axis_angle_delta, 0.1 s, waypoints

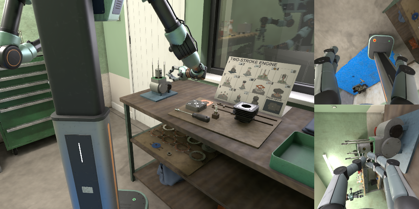R 531 -336 178, 65 73 -21, -14 -16 -98, 0, tips 0 -9 146, 12 9 147, -12 5 146. L 276 258 206, 0 -1 -100, 0 -100 1, 126, tips 0 75 145, 12 -74 147, -12 -74 147. Base. Camera -808 -372 540, 91 9 -40, 9 -100 -2

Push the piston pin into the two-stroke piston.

right position: 0.0 0.0 -0.6; rotation: -0.96 0.01 -0.28 0.1; thumb: 0.0 0.4 -0.1; index: 0.0 -0.4 -0.1; middle: 0.0 -0.1 -0.1
left position: 0.0 -0.1 -0.5; rotation: -0.16 -0.98 -0.10 0.5
base: 0.0 0.0 0.1
